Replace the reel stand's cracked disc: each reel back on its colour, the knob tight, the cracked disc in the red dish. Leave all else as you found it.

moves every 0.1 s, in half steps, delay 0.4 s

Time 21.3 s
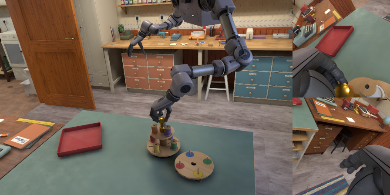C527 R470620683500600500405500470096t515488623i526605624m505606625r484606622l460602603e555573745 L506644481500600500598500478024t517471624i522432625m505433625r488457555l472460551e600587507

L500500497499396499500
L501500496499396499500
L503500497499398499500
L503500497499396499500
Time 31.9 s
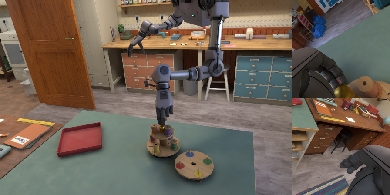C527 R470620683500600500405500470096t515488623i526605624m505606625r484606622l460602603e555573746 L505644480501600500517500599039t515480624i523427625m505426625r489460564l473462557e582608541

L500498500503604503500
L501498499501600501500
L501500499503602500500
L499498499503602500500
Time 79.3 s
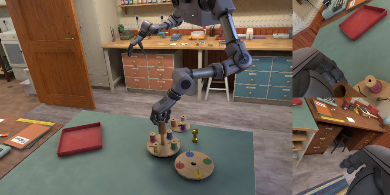C527 R470620683500600500405500470096t515488623i526605624m505606625r484606622l460602603e555573745 L505645481500600500599500515028t515475624i522432625m505432625r489460559l473463554e604593515

L448548577
L452552570
L452554573
L456556569
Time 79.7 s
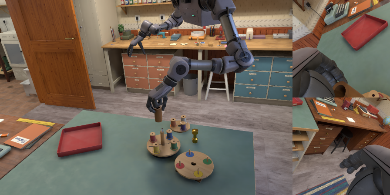C527 R470620683500600500405500470096t515488623i526605624m505606625r484606622l460602603e555573745 L499634490500600500599500515028t515475624i522432625m505432625r488459557l473461552e598599521

L460564561
L465578550
L475588537
L487580520
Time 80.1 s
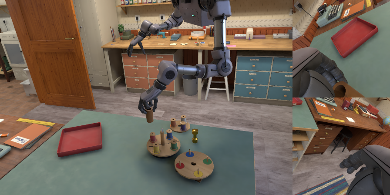C527 R470620683500600500405500470096t515488623i526605624m505606625r484606622l460602603e555573745 L488646506500600500599500515028t515475624i522432625m505432625r488458556l472461551e584609544

L496566507
L501546501
L501528499
L500516500
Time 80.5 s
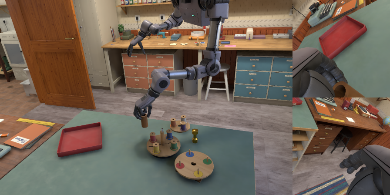C527 R470620683500600500405500470096t515488623i526605624m505606625r484606622l460602603e555573745 L482661516500600500599500515028t515475624i522432625m505432625r488458556l472461551e578611554

hold
hold
hold
Lt501488497i500506499m500505498r500499500l500499500
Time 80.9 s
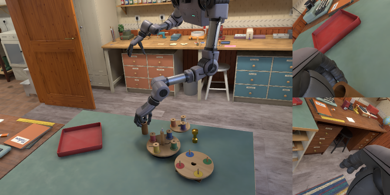C527 R470620683500600500405500470096t515488623i526605624m505606625r484606622l460602603e555573745 L482672517500600500599500515028t515475624i522432625m505432625r488458556l472461551e576611556

Lt500496499i500502499m500502499
Lt500501500i500499500m500499500r500501500l500501500
Lr500501500l500501500
Lt500501500i500499500m500499500
Li500499500m500499500
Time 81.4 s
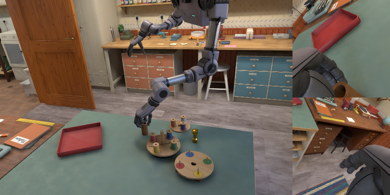C527 R470620683500600500405500470096t515488623i526605624m505606625r484606622l460602603e555573745 L482673517500600500599500515028t515475624i522431625m505432625r488458556l472460551e576611556

Lt500503500i500497500m500497500
Lt500505500i500495500m500494500r500501503l500500502
Lr500501505l500501505
Lr500500507l500501506
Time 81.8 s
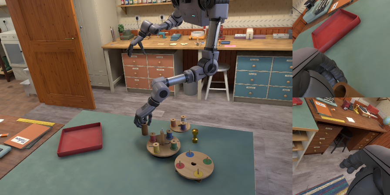C527 R470620683500600500405500470096t515488623i526605624m505606625r484606622l460602603e555573745 L482673517500600500599500515032t515477624i523430625m505430625r488458556l473461551e576611556

L500496500r500501506l500501505
L500478500r500501505l500500503
L500456497l500500502
L504432490r500500502
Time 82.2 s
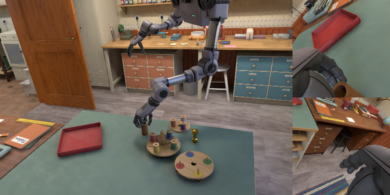C527 R470620683500600500405500470096t515488623i526605624m505606625r484606622l460602603e555573745 L482673517500600500599500515041t515481624i523425625m505425625r489460559l473462554e576611556

L510422477
L520452448
L532486421
L538514408
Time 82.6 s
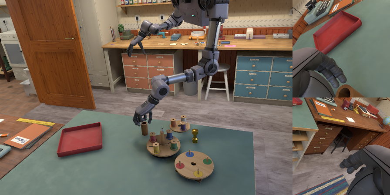C527 R470620683500600500405500470096t515488623i526605624m505606625r484606622l460602603e555573745 L482666516500600500599500515042t515482624i523425625m505424625r489460565l473462559e578611555

L537526412500498500500
L528524431
L519518452
L509508476
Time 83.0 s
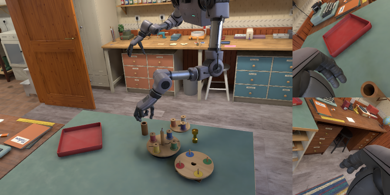C527 R470620683500600500405500470096t515488623i526605624m505606625r484606622l460602603e555573745 L487658503500600500599500515043t515482624i523425625m505424625r489460566l473462559e584608540

hold
hold
hold
hold
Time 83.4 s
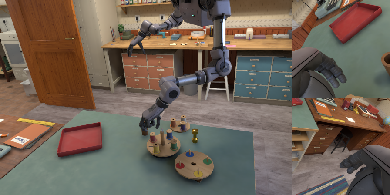C527 R470620683500600500405500470096t515488623i526605624m505606625r484606622l460602603e555573745 L492662491500600500599500516043t515482624i523425625m505424625r489460566l473462559e586605533

L500516503t500502500i500497500m500498500
L500530503
L500538503i500498500
L500538500
L501532499
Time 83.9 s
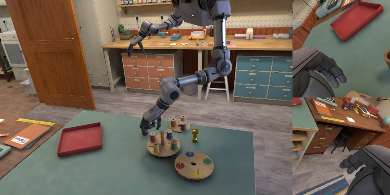C527 R470620683500600500405500470096t515488623i526605624m505606625r484606622l460602603e555573745 L493663489500600500599500516043t515482624i523425625m505424625r489460566l473462559e586605533

L500524500
L500512500
hold
hold
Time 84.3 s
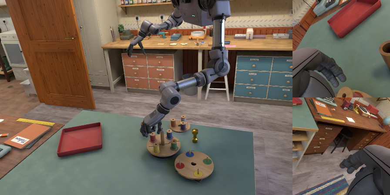C527 R470620683500600500405500470096t515488623i526605624m505606625r484606622l460602603e555573745 L493671490500600500599500516046t515484624i523422625m505422625r489460566l473462559e583606534

hold
Lt500498500i500501500m500501500
Lt500495500i500505500m500505500
Lt500491500i499508500m500508500
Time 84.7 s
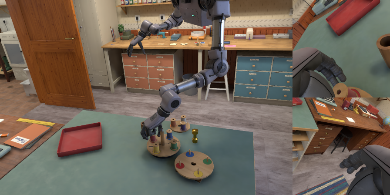C527 R470620683500600500405500470096t515488623i526605624m505606625r484606622l460602603e555573745 L493673490500600500599500516046t515484624i523422625m505422625r489460566l473462559e583606535

Lt500489500i499510500m500511500
Lt500490500i499511500m500511500
Lt500496500i500505500m500504500
Lt501496499m500501499r500500499
Lt502487496i500504498m500504497r500500497l500500498
Lt502480493i499508497m500508496
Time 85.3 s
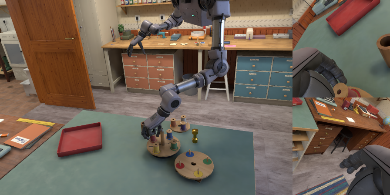C527 R470620683500600500405500470096t515488623i526605624m505606625r484606622l460602603e555573745 L493673490500600500599500516028t515474624i522431625m505432625r489460566l473462559e583606535

Lt502482494i499509497r500500497l500500497
L499496501t502482494i499511497m500509497r500500497
L499476501t501486496i499510498m500508498l500500498
L500450500t501489497i499508498m500506498r500500497l500500498
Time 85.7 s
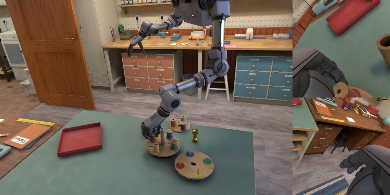C527 R470620683500600500405500470096t515488623i526605624m505606625r484606622l460602603e555573745 L493673490500600500599500516023t515472624i522433625m505434625r489460565l473462559e583606535

L500424497r500499497l500500498
L504406493m500506498l500499498
L513402477t501486496i499508498r500499498l500499498
L524410459t501483495i499509497m500507497r500499498l500499498
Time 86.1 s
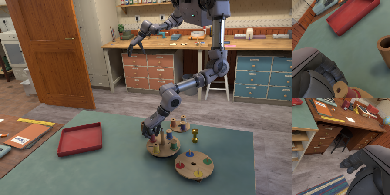C527 R470620683500600500405500470096t515488623i526605624m505606625r484606622l460602603e555573745 L493669490500600500599500516022t515471623i522433625m505435625r489460561l473462555e585606534

L538442437501496499500t502481494i499510497m500508497l500499498
L549476420500490500500r500499499
L554508411500488500500t502485496i499509498m500507498r500499499l500499499
L554530411501490501500t501488497i499507498m500505498r500499499
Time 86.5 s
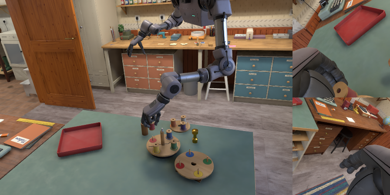C527 R470620683500600500405500470096t515488623i526605624m505606625r484606622l460602603e555573745 L495649486500600500599500516022t515471624i522434625m505435625r488459558l473461553e592600523

L551542414501490501500t502487496i499508498m500506498
L554546414500490500500t502485496i499509498m500507498
L551546417499490499500t502482495i499510498
L549542420497492500500t502481494i499510497m500508497
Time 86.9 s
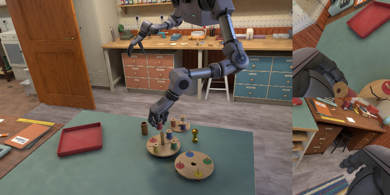C527 R470620683500600500405500470096t515488623i526605624m505606625r484606622l460602603e555573746 L505646469500600500597500523022t515471624i522434625m505435625r488458556l472460551e601590511

L540534436499494501500i499511497
L528524455500494500500
L513512477
Lt501485496i499509497m500507498
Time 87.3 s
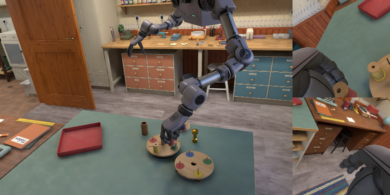C527 R470620683500600500405500470096t515488623i526605624m505606625r484606622l460602603e555573745 L516655452500600501596500529022t515471624i522434625m505435625r488457556l472460551e601587507

Lt501489497i499508498m500505498
hold
L499502501
L500512503499500501500t501488497
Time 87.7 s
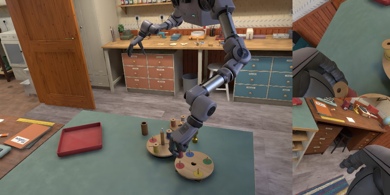C527 R470620683500600500405500470096t515488623i526605624m505606625r484606622l460602603e555573745 L522660442500600501594500533021t515471624i522434625m505435625r488457556l472460551e597585505

L502522504
L502526504500500503500
L499524504
L499520501499500501500
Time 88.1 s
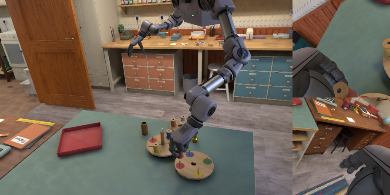C527 R470620683500600500405500470096t515488623i526605624m505606625r484606622l460602603e555573745 L522661442500600500595500533022t514471624i522434625m505435625r488457556l472460551e596586505

L500518500
L501524501
L500530500
L499528499
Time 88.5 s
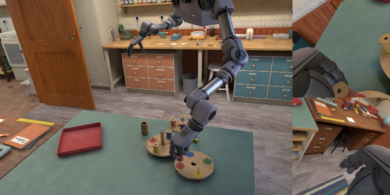C527 R470620683500600500405500470096t515488623i526605624m505606625r484606622l460602603e555573745 L522666443498600500595502533022t514471624i522434625m505435625r488457556l472460551e594588507

L499522499
L501514499
hold
hold
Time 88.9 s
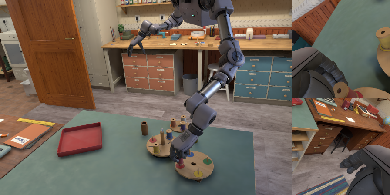C527 R470620683500600500405500470096t515488623i526605624m505606625r484606622l460602603e555573745 L522671443498600500595502533022t514471624i522434625m505435625r488457556l472460551e590589508

hold
hold
hold
L501500501
